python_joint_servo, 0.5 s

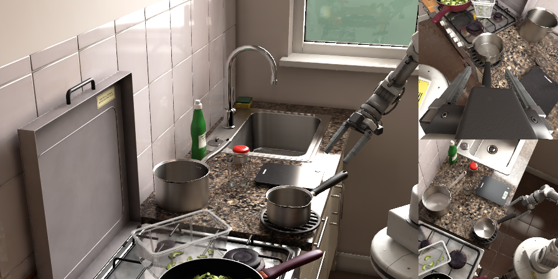R joints 131 14 26 129 44 64 -137, 95 -326 1043, 74 3 -68, 4 -100 0, 80. Torso joints 291. Camera 1195 1025 1775, -41 -83 -37, -89 45 -1
arm.servo_j([2.289, 0.236, 0.455, 2.251, 0.774, 1.118, -2.385])
arm.gripper.move(0.080)
torso.move(0.291)

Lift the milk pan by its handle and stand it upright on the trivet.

arm.servo_j([2.282, 0.154, 0.440, 2.210, 0.722, 1.181, -2.298])
